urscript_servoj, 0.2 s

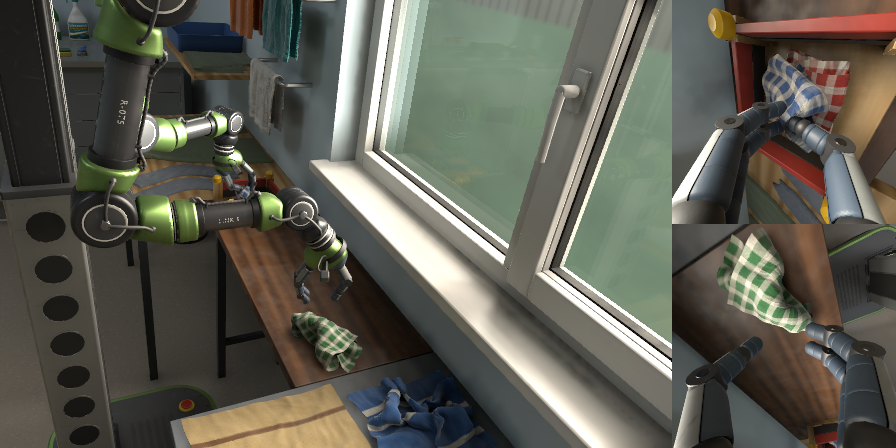R joints 1 -22 112 -10 -51 -156, 395 -231 122, 3 8 -100, -94 34 0, 47, tips 0 -33 145, 12 32 146, -12 31 147. L joints 34 -9 97 -3 -92 -34, 413 399 89, 57 0 -82, -82 0 -57, 0, tips 0 7 145, 12 -6 146, -12 -4 146. Torso joints 779. Base. Camera -32 -1077 822, 41 78 -48, 91 -41 10
servoj([0.0240, -0.3761, 1.9588, -0.1741, -0.8968, -2.7308]) # right
rq_move(160) # right
set_thumb([0.000, -0.033, 0.145]) # right
set_index([0.012, 0.032, 0.146]) # right
set_middle([-0.012, 0.031, 0.147]) # right
servoj([0.5961, -0.1600, 1.6906, -0.0484, -1.6079, -0.5992]) # left
rq_move(255) # left
set_thumb([0.000, 0.007, 0.145]) # left
set_index([0.012, -0.006, 0.146]) # left
set_middle([-0.012, -0.004, 0.146]) # left
set_torso([0.779])
set_base([0.000, 0.000, 0.0000])

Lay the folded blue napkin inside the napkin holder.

set_index([0.012, 0.032, 0.147]) # right
set_middle([-0.012, 0.031, 0.146]) # right
servoj([0.6046, -0.1638, 1.6283, -0.0800, -1.5784, -0.6036]) # left
set_thumb([0.000, -0.022, 0.126]) # left
set_index([0.012, 0.018, 0.133]) # left
set_middle([-0.012, 0.019, 0.133]) # left
